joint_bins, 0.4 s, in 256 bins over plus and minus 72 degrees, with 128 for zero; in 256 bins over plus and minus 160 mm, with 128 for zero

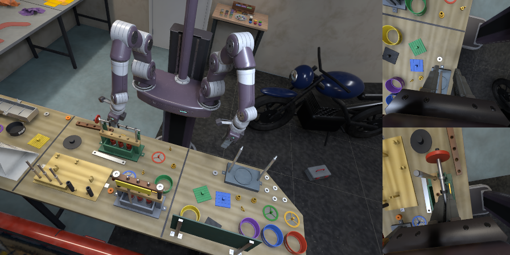R joints 4 7 34 126 -53 19 -44, 304 -262 183, 0 -26 -97, -100 -1 0, 9. L joints 37 5 15 125 11 41 45, 287 320 273, -1 -17 -99, -100 -1 1, 36. Torso joints 717. Base. Camera 976 208 1132, -64 -6 -77, -25 96 13

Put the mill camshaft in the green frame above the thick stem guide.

127 128 139 120 119 127 139 0 128 128 128 128 128 128 128 97 128 128 128 128
